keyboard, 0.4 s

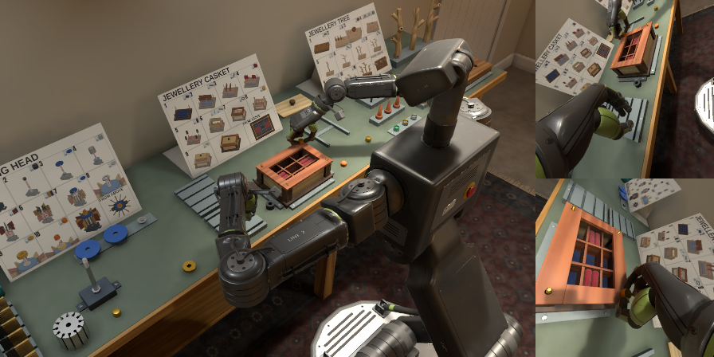R 103 1045 1346, -5 100 4, -96 -4 -27, 7, tips 17 31 106, 18 63 108, 6 43 68, -10 40 61, -21 40 55. L -62 1000 972, 1 100 0, -13 0 -99, 13, tips 15 -33 124, 23 -61 125, 6 -61 126, -9 -40 66, -21 -39 59. Base. Camera 1125, -1 67 75, 100 1 0

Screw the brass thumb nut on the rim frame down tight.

R> f1 s1 k2 e34 j1 x7 middle 0 0 -4 ring 0 0 -3 little -1 1 -2
